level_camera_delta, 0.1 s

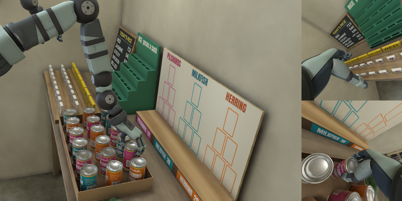R -4 581 833, 0 100 0, 96 0 -28, 45, tips 13 12 104, 18 69 105, 3 70 105, -10 65 102. L -435 362 1345, 0 100 0, -61 0 -79, 81, tips 13 10 103, 18 -89 104, 3 -89 105, -11 -90 102. Base. Camera 669, 5 42 91, 99 -11 0

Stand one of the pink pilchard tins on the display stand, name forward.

R500457500500495499485t501522495i500487498m500492499r500497500 L499500500500500500500 B500500500
